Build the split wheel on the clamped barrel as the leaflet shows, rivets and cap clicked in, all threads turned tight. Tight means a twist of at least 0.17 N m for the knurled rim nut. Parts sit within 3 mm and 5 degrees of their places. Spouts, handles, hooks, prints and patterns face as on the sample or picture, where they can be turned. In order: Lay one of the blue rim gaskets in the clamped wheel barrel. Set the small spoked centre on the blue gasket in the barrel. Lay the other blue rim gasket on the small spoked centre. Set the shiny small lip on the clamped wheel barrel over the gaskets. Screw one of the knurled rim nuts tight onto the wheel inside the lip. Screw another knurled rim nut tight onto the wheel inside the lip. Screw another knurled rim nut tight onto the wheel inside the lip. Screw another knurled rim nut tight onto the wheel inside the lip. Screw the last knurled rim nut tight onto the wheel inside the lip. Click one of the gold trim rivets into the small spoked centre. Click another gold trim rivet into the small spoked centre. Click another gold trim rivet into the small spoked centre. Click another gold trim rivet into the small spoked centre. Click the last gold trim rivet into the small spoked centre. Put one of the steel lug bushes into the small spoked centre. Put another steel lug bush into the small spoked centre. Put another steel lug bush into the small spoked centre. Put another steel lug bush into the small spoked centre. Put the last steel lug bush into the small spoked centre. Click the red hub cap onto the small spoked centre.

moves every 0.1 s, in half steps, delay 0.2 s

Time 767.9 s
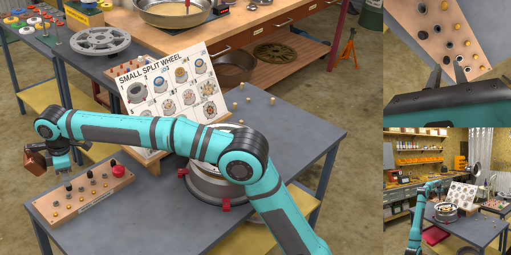C537 R404738491500600500534500406030

R506522502
R506534502
R504534501
R502524501
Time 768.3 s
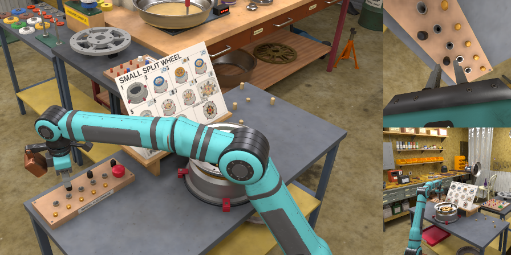C537 R405739491500600500534500406030

R502512501
hold
hold
R503496499500502500481
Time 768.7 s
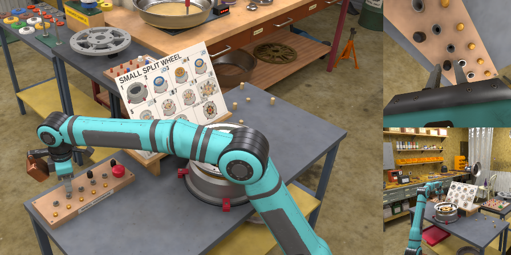C537 R405744492500600500534500406030

hold
hold
R503496499500500500500
hold
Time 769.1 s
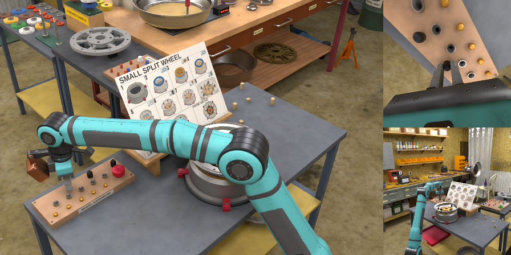C537 R405744492500600500533500406017

hold
hold
hold
R504496499
R504494499
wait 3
R503476499
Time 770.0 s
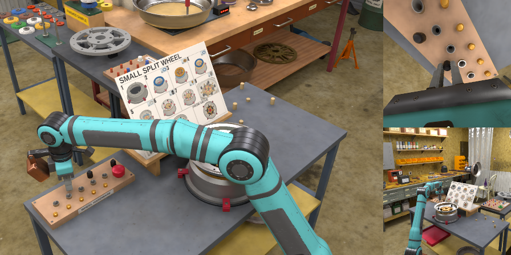C537 R405744492500600500533500406017

R503452499500498500500
R508414501500492500500
R516388503500482500500
R533372508500474500500
R552370514500466500500
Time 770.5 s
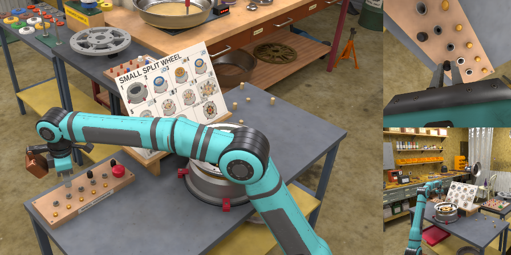C537 R405736492500600500535500406017

R580384522500460500500
R601400530500458500500
R624422537500456500500
R640442542500454500500
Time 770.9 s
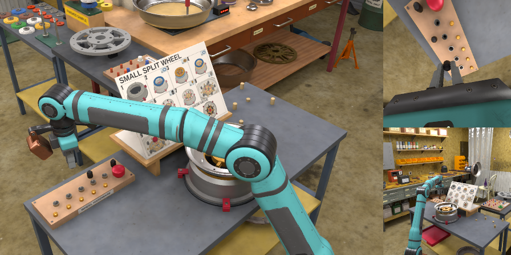C537 R414717494500600500553500415017

R651460546500452500500
R657476548500452500500
R657486548501452499500
R657492548501452499500
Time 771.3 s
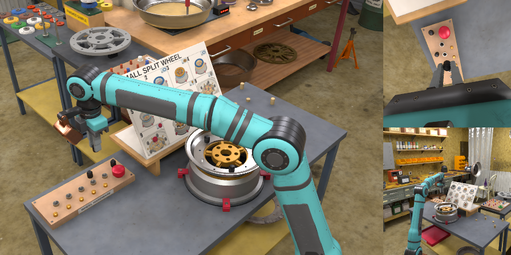C537 R432708500499600500570500429017

R658492548502450499500
R658492546502450499500
R657492546500452500500
R658494547500452500500
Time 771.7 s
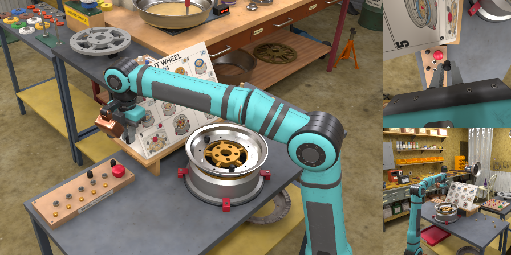C537 R460707509499600500589501454017

R657494550499452498500
R658494548501452497500
R658494547501452498500
R659494547502452498500
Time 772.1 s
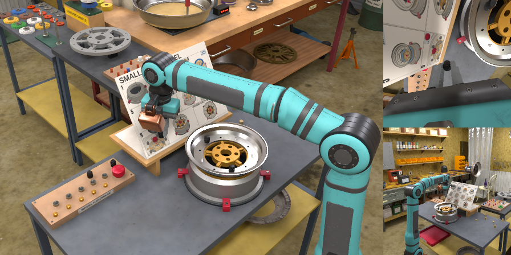C537 R485706517499600500598501479017

R658494549502452500500
R658494548500452498500
R659502549500452498500
R654512547500454498500
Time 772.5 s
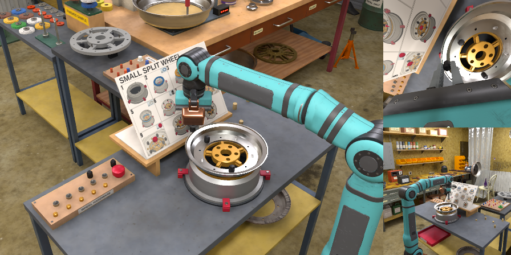C537 R511706525499600500600501506017

R639536544502460498500
R617556536502468499500
R580568524502478499500
R546566514
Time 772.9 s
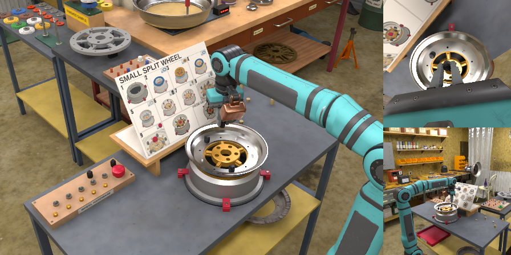C537 R532708531499600499596501529017

R519546505
hold
R503506499
hold
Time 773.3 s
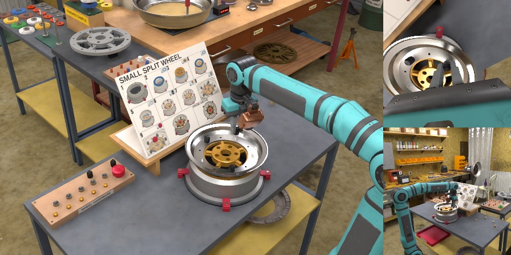C537 R542719535500600500592500538017

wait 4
R498498499
hold
hold
R501498498
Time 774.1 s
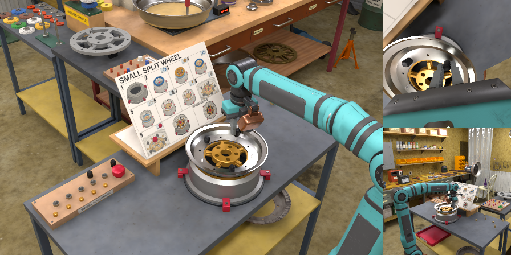C537 R542719535500600500593500538017

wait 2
R501500498
R502502496
R502506496498500499500
R503508497
R503512499
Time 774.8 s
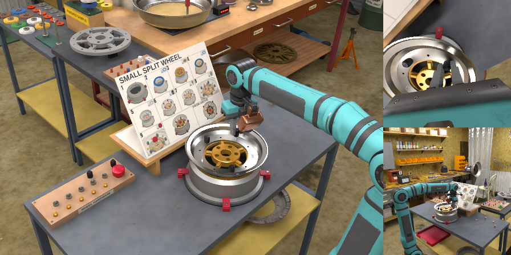C537 R542720534500600500593500538017

R503512499
R501514498
R501514498
R501512498
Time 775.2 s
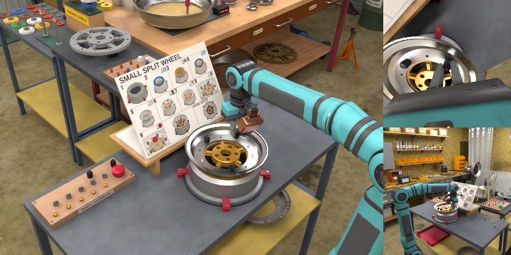C537 R542722534500600500593500538017

R501498498
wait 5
R501498498500546500500
R503498499500592500500
R503498499500632500500
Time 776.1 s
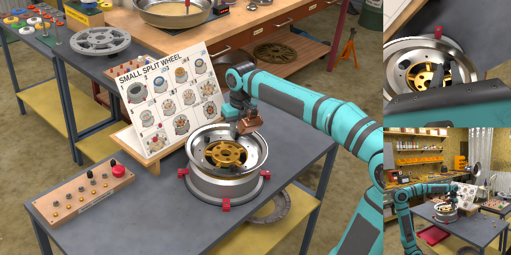C537 R542723534500600500593500538017

R502498498500646500500
R502498500500648500500
R502498500500650500500
R502498499500650500500
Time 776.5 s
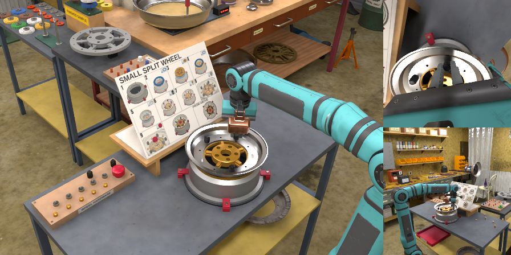C537 R542723534500600500598500480017

R502498499500650500500
R501498499500650500500
R503498499500644500500
R503498499500618500500
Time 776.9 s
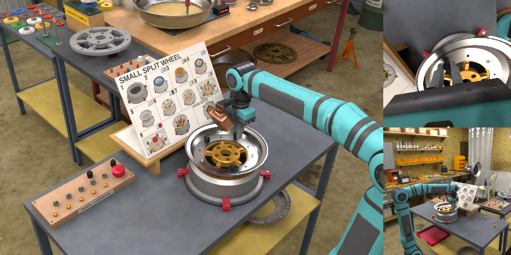C537 R542723534500600500542500409017

R502498498500588500500
R502498498500564498500
R502498498500552498500
R501498498500550500500
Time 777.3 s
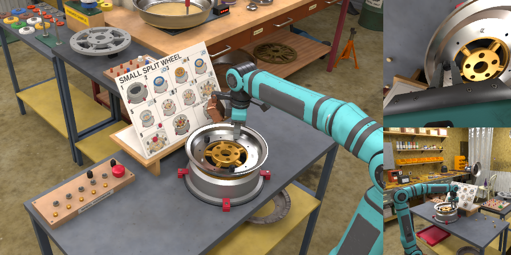C537 R542723534499600500483500401017

R503498497500552500500
R503498497500576500500
R504498498500606500500
R503498498500632500500
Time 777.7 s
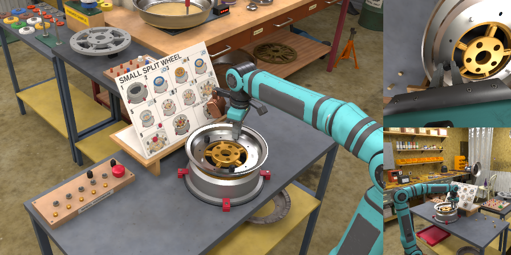C537 R542723534500600500452500412017

R503498497500646500500
R502498497498650499500
R502498496498650499500
R500498498498650500500
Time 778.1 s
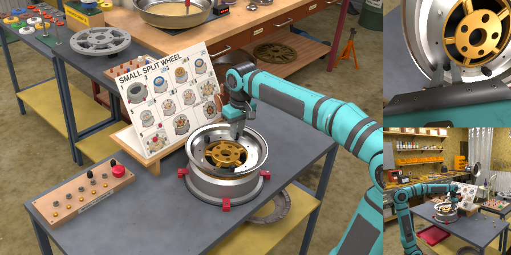C537 R542723534500600500406500465017

R502498498500650500500
R502498498500650500500
R501498497500650500500
R501498497500650500500
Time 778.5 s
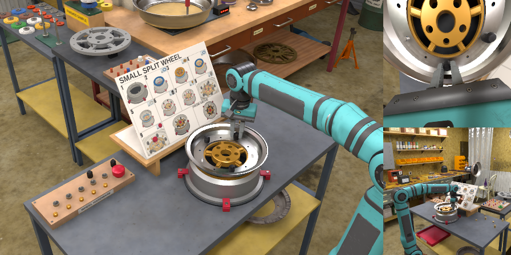C537 R542723534500600500411500546017

R501498499500650500500
R501498498500650500500
R501498498500650500500
R500498498498648500500
